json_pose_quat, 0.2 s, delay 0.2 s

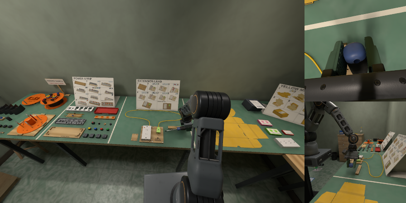R 473 -144 74, -4 -31 -95, -99 12 0, 33. Base. Camera 24 162 745, 75 -4 -65, -6 -100 0
{"arm": {"position": [0.473, -0.144, 0.074], "rotation": [0.119, 0.657, -0.737, 0.103], "gripper": 0.033}, "base": [0.000, 0.000, 0.000]}

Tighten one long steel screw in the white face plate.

{"arm": {"position": [0.476, -0.126, 0.087], "rotation": [0.161, 0.649, -0.730, 0.144], "gripper": 0.020}}
